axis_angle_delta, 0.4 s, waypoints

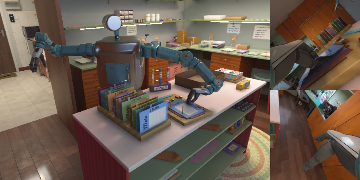R 432 -477 1049, 0 0 -100, 100 0 0, 96, tips 15 -12 123, 21 106 124, 4 106 125. L 457 539 851, 37 -52 -77, -47 61 -64, 0, tips 15 -38 124, 21 -53 125, 4 -52 125. Base. Camera 1562 395 1385, -91 -17 -38, -17 99 -3

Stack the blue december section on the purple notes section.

right position: 0.0 0.0 0.0
left position: 0.0 0.0 0.0; gripper: 0.4; thumb: 0.0 0.3 -0.1; index: 0.0 -0.4 0.0; middle: 0.0 -0.3 0.0
base: 0.0 0.0 0.0
